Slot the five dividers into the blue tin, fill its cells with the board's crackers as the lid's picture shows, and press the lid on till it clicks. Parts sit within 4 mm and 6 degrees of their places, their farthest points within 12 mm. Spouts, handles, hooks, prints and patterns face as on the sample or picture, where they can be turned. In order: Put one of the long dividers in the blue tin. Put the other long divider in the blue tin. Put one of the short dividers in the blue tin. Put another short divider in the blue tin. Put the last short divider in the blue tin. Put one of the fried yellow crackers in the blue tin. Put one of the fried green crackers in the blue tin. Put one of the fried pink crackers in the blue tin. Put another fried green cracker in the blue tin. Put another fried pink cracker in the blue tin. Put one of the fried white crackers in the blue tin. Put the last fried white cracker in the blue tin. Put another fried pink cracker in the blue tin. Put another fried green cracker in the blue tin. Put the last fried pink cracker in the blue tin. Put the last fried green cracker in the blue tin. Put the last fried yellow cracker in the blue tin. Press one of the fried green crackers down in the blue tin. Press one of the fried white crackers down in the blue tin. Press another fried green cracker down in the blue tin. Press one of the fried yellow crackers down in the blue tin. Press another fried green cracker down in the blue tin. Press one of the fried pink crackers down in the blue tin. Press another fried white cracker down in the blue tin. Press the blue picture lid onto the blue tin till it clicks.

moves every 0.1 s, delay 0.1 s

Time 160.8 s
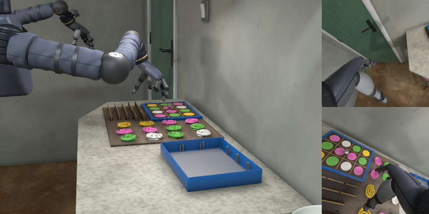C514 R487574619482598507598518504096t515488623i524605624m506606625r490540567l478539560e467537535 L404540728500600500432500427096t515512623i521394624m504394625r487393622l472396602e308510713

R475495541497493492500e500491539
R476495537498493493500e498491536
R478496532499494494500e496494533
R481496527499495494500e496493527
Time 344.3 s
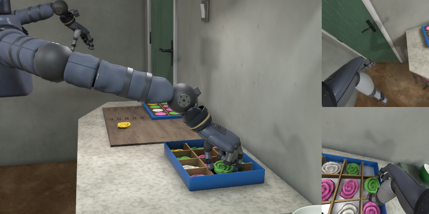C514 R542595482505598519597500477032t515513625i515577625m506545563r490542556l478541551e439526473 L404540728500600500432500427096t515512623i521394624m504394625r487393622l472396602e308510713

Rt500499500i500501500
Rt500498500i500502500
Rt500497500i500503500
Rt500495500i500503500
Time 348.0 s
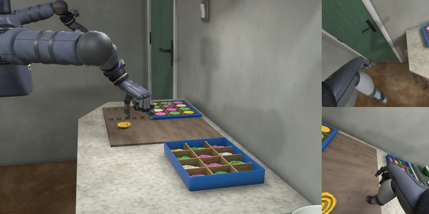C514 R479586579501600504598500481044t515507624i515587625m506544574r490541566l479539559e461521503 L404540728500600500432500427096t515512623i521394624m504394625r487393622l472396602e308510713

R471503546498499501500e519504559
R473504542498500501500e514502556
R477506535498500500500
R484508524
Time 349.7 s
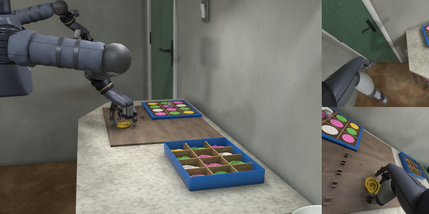C514 R465601600500600500598500481044t515507624i515587625m506544574r490541566l479539559e468531532 L404540728500600500432500427096t515512623i521394624m504394625r487393622l472396602e308510713

hold
Rt500503500i500496500
Rt500504500i500495500
Rt500504500
Rt500504500i500495500
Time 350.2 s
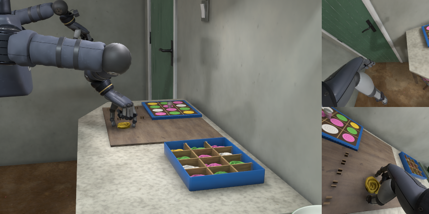C514 R465601600500600500598500481039t515509624i515583625m506544574r490541566l479539559e468531532 L404540728500600500432500427096t515512623i521394624m504394625r487393622l472396602e308510713

Rt500504500i500495500
Ri500495500
Rt500503500i500495500
Rt500502500i500497500r500500499
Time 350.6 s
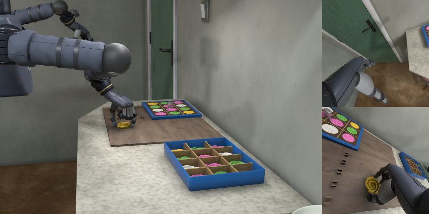C514 R465600600500600500598500481034t515512625i515579626m506544574r490541566l479539559e468531532 L404540728500600500432500427096t515512623i521394624m504394625r487393622l472396602e308510713

Rt500507499i500493499m500500498r500500498l500500499
Rt501511499i501489499m500500497r500500497l500500497
Rt501511499m500500497r500500497
Rt501513499i501488499m500500497r500500497
Ri501488498m500500497r500500497l501501498
Rm500500497l501501498
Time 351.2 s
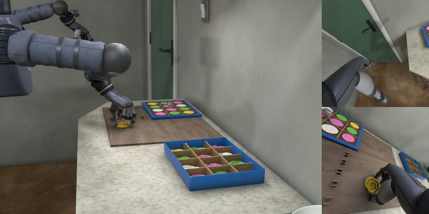C514 R465600600500600500598500481032t515514624i515577626m506544570r491540562l479539556e468531532 L404540728500600500432500427096t515512623i521394624m504394625r487393622l472396602e308510713

Rm500500497r499500497l501501498
R500499500m500500497l500500498
R500492500m500500497r500500497l500500498
R501484498
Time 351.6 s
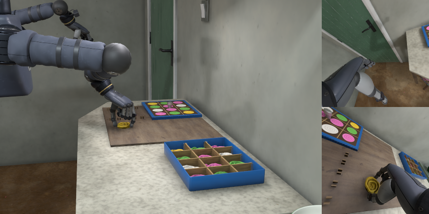C514 R465599600500600500598500481032t515514625i515577625m506544566r490540559l479540553e468530532 L404540728500600500432500427096t515512623i521394624m504394625r487393622l472396602e308510713

R506476492m500500497r500501498l500501498
R512471484500501500500
R522474473501503499500e497479465
R530482463501504499500m500501499r500501499l500501499
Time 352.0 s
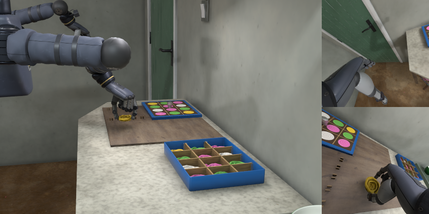C514 R469589596500600501598500480032t515514625i515577625m506544563r490541557l479541552e467523523 L404540728500600500432500427096t515512623i521394624m504394625r487393622l472396602e308510713

R533490458502504499500
R534495457502504499500
R534499457501504499500r499501499e483497454
R535500457501504498500e481496459 Le500498500
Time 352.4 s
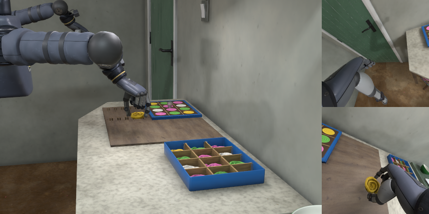C514 R484585578502600503597499474032t515514625i515577625m506545563r490542556l478542551e461521501 L404540728500600500432500427096t515512623i521394624m504394625r487393622l472396602e308510713

R534500457502504498500e479498462
R534500457502504498500e479500466
R535499457501504498500e480500471
R534500457501504498500e481500475
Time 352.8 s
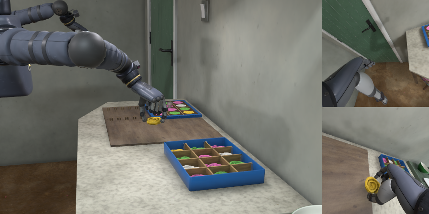C514 R499585559504600505595497468032t515514625i515577625m506545563r490542556l478542551e452520486 L404540728500600500432500427096t515512623i521394624m504394625r487393622l472396602e308510713

R534500458502504498500e482501478
R534499458502504498500e484500482
R534500457501504498500
R534500457501504498500
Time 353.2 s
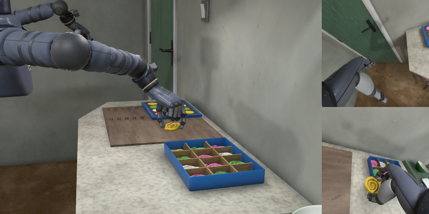C514 R514585541507599507593496463032t515514625i515577625m506545563r490542556l478542551e445520478 L404540728500600500432500427096t515512623i521394624m504394625r487393622l472396602e308510713

R534500457502504498500
R534500458502504498500
R534499458501504497500
R534499458501504497500e500500499
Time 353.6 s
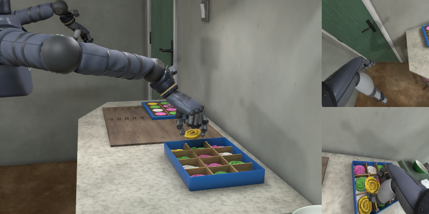C514 R529585522510599509590495457032t515514625i515577625m506545563r490542556l478542551e442522475 L404540728500600500432500427096t515512623i521394624m504394625r487393622l472396602e308510713

R534500457501504498500e503499502
R534500458501504498500e506500506
R534501458501504498500e509502509
R534501459501504497500e513503512
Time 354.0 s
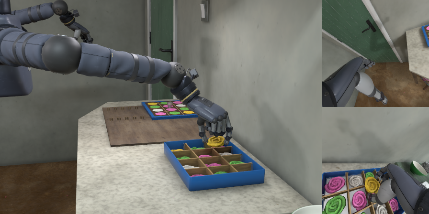C514 R544585504513599510588493452032t515514625i515577625m506545563r490542556l478542551e444522478 L404540728500600500432500427096t515512623i521394624m504394625r487393622l472396602e308510713

R530502463501504497500
R525503469501503498500
R518505478500502499500
R512505487500502499500
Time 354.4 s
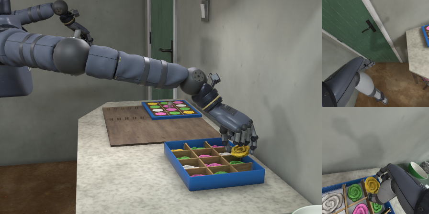C514 R556587488516598511585492448032t515514625i515577625m506545563r490542556l478542551e450524484 L404540728500600500432500427096t515512623i521394624m504394625r487393622l472396602e308510713

R506503494
hold
hold
hold
